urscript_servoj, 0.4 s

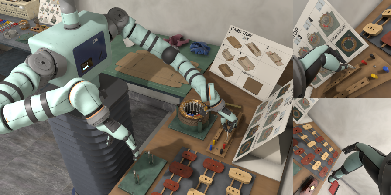R joints 51 88 -35 120 98 -86 74, 457 -325 1165, 0 0 -100, 100 0 0, 81, tips 13 -10 103, 18 89 104, 3 90 105. L joints 52 27 -49 61 41 -63 68, 637 171 887, 7 1 -100, -99 -8 -7, 0, tips 12 -32 105, 14 -44 105, 6 -37 60. Torso joints 344. Base. Camera 835 -728 1765, -45 65 -61, 85 52 -7
servoj([0.8977, 1.5412, -0.6052, 2.0966, 1.7066, -1.5003, 1.2846]) # right
rq_move(0) # right
set_thumb([0.013, -0.010, 0.103]) # right
set_index([0.018, 0.089, 0.104]) # right
set_middle([0.003, 0.090, 0.105]) # right
servoj([0.9077, 0.4704, -0.8517, 1.0603, 0.7109, -1.0998, 1.1889]) # left
rq_move(255) # left
set_thumb([0.012, -0.032, 0.105]) # left
set_index([0.014, -0.044, 0.105]) # left
set_middle([0.006, -0.037, 0.060]) # left
set_torso([0.344])
set_base([0.000, 0.000, 0.0000])

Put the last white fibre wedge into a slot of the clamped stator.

servoj([0.8982, 1.5414, -0.6054, 2.0977, 1.7066, -1.5011, 1.2860]) # right
servoj([0.8780, 0.6373, -0.8159, 1.3420, 0.9151, -1.1593, 0.9892]) # left
set_thumb([0.013, -0.034, 0.104]) # left
set_index([0.014, -0.041, 0.105]) # left
set_base([0.000, 0.000, -0.0001])
